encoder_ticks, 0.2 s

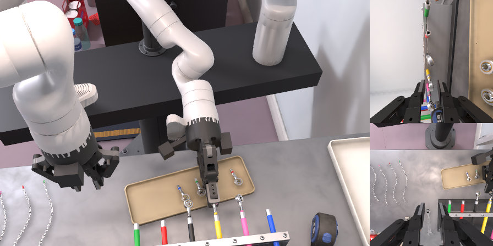R joints 17 23 2 83 -1 74 -22, 505 -199 1016, -1 0 -100, 12 99 0, 27. L joints 102 80 62 130 -35 -38 36, 526 19 897, 98 -11 -14, -14 3 -99, 25. Camera 836 -104 1609, -56 13 -82, 23 97 -1
2246,2308,2072,2997,2035,2890,1795,27,3212,2959,2754,3531,1651,1613,2454,25

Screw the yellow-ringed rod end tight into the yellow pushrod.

2245,2308,2072,2996,2034,2891,1796,27,3187,2921,2711,3534,1616,1573,2372,25
